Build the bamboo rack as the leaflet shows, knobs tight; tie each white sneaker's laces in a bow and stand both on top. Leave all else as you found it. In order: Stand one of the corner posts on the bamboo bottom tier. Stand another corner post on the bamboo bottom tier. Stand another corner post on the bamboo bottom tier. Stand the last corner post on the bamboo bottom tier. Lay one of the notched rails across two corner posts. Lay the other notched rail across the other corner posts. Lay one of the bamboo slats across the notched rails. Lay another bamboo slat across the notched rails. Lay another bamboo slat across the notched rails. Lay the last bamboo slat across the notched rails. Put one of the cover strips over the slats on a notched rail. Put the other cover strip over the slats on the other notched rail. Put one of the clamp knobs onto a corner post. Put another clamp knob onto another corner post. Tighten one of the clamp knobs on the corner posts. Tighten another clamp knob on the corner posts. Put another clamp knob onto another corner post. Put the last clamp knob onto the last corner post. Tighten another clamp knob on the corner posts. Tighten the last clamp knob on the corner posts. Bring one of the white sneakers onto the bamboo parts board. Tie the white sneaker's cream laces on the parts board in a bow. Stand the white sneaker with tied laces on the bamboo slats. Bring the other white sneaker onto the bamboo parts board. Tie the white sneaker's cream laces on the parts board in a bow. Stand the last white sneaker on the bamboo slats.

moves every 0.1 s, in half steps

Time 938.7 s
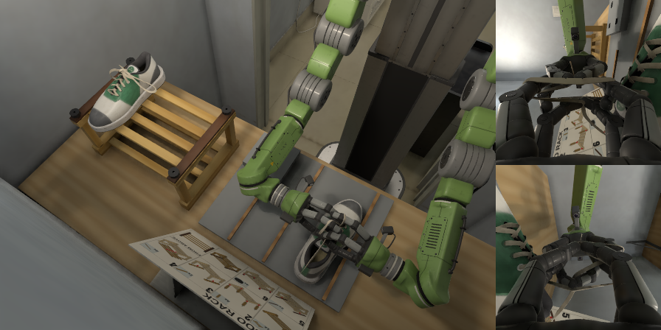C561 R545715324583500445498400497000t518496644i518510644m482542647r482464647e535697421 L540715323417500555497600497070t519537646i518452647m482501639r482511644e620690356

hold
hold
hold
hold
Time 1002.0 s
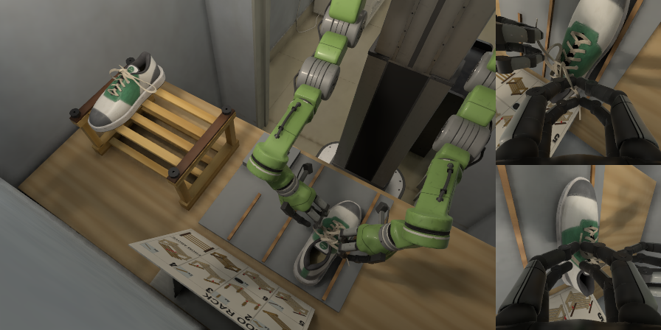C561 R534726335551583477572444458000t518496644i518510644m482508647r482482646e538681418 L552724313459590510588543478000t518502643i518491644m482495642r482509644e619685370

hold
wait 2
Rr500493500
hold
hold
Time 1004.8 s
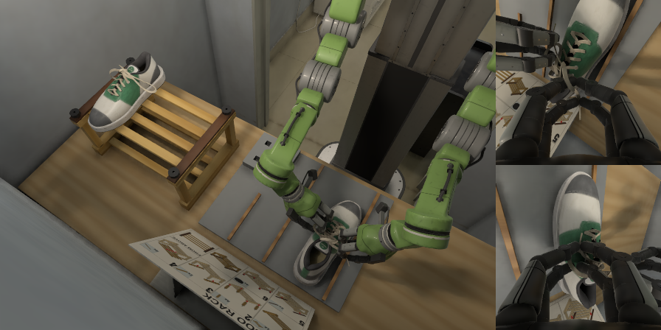C561 R537732333551583477572444458000t518496644i518510644m482502643r482488644e539684418 L552724313459590510588543478000t518502643i518491644m482495642r482509644e619685370

Rr500513496
Rr500513496
hold
hold
hold
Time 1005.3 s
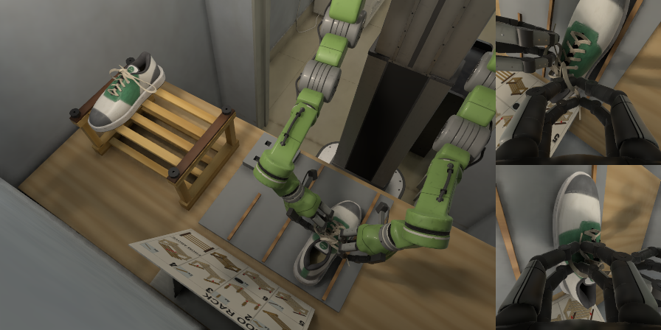C561 R537732333551583477572444458000t518496644i518510644m482504643r482492644e539684418 L552724313459590510588543478000t518502643i518491644m482495642r482509644e619685370

R496494505
R488490508497502499500
R487490509
R487490509498502501500
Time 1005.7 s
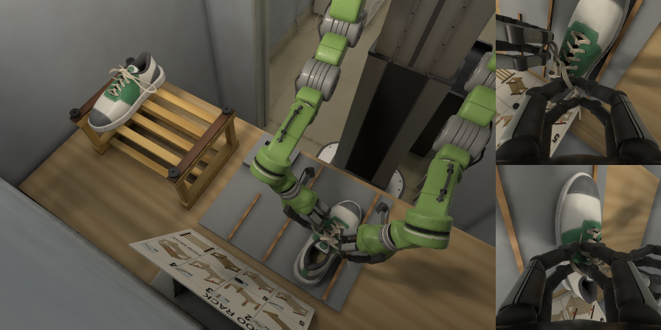C561 R535730334551583475571444458000t518496644i518510644m482504643r482492644e538684419 L552724313459590510588543478000t518502643i518491644m482494642r482509644e619685370

R487488509498504501500
R485490510498506501500
R485492510496506502500
R484492508496506500500
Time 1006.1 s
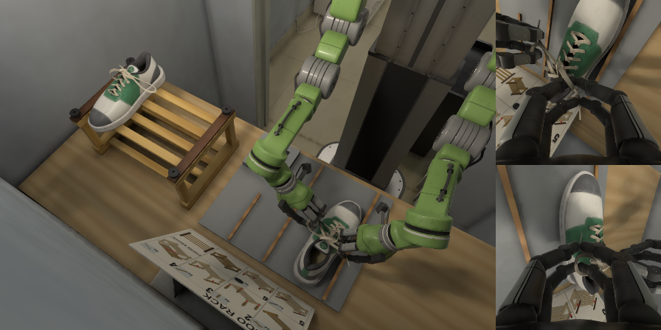C561 R532729336549583472570444456000t518496644i518510644m482504643r482492644e538684421 L552724313459590510588543478000t518502643i518491644m482495642r482509644e619685370

R485494510496506500500
R487494509496506500500
hold
hold
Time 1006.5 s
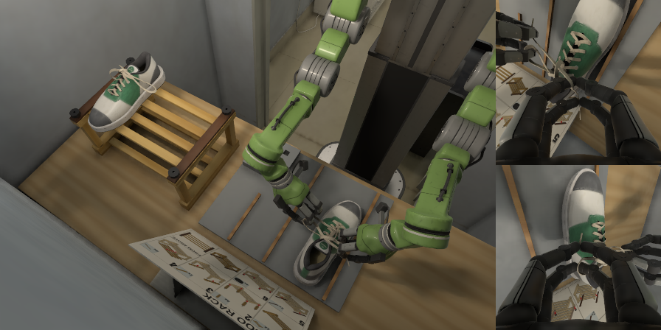C561 R529728337548582468568442455000t518496644i518510644m482504643r482492644e538684423 L551724314459590510588543478000t518502643i518491644m482494642r482509644e619685370

R500498500
hold
R501498502500502500500
R499498503505512497500
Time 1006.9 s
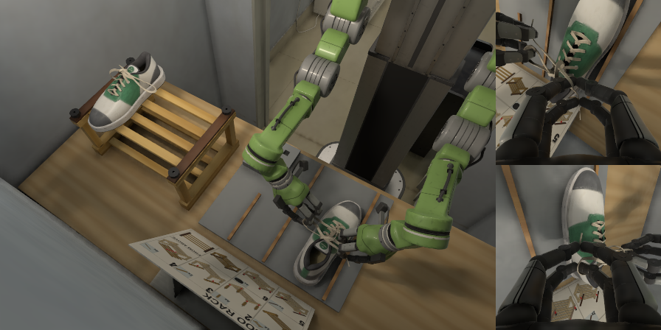C561 R529728337548582468567443454000t518496644i518510644m482504643r482492644e538684423 L551724313459590510588543478000t518502643i518491644m482494642r482509644e619685370

R497496504512520492500
R496496502515524490500
R496496502515524490500
R496496502513526491500
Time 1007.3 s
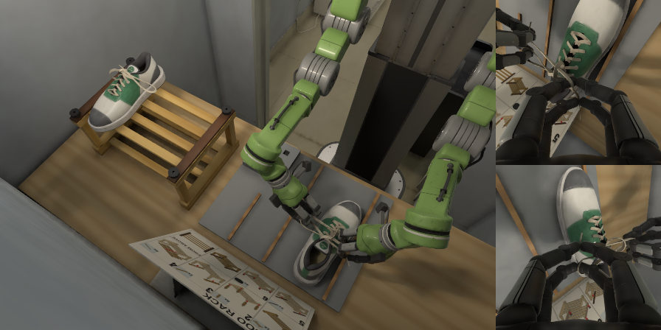C561 R528727337548582468554444437000t518496644i518510644m482504643r482492644e538683423 L551724314459590510588543478000t518502643i518491644m482494642r482509644e619685370

R496496502513526491500
R496496502516524492500
R495496503516524492500
R495498503515524490500
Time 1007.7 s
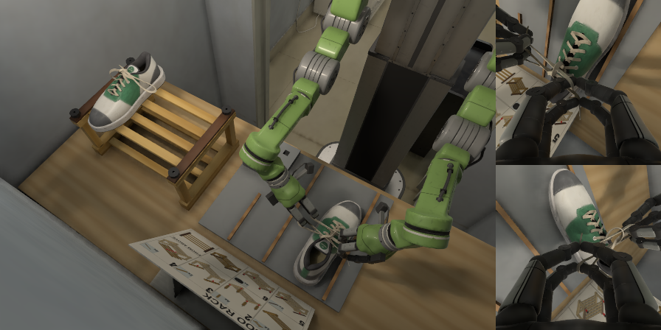C561 R527727337548582468537449423000t518496644i518510644m482504643r482493644e538681423 L551724314459590510588543478000t518502643i518491644m482494642r482509644e619685370

R495498503513526491500
R492496502513526491500
R493496504515524490500
R493498504515524490500
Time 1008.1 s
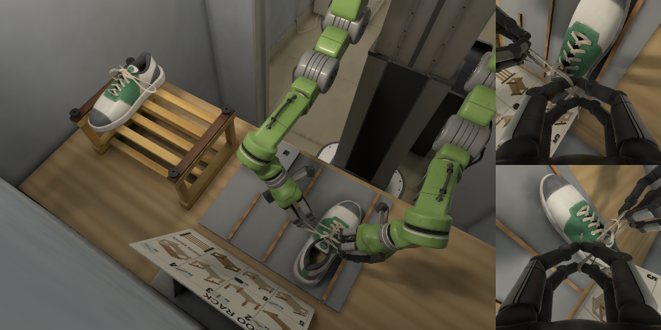C561 R526726337548582468518455413000t518496644i518510644m482506644r482494643e537680423 L551724314459590510588543478000t518502643i518491644m482494642r482507643e619685370

R493498504514524493500
R494498505509516495500
R496498505
hold
hold
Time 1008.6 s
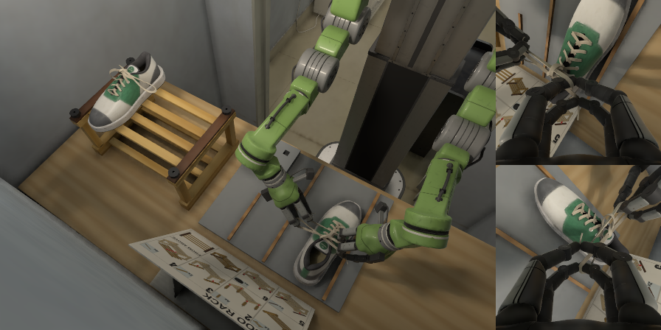C561 R525726337548582468508459409000t518496644i518510644m482507645r482496642e537679423 L551724314458590510588543478000t518502643i518491644m482494642r482506643e619685370

R496500505504508500500 L501500502500508500500
R492500506510516497500 L499502503500518500500
R490500507512518494500 L498502501500522500500
R490500507512518494500 L496502502500522500500
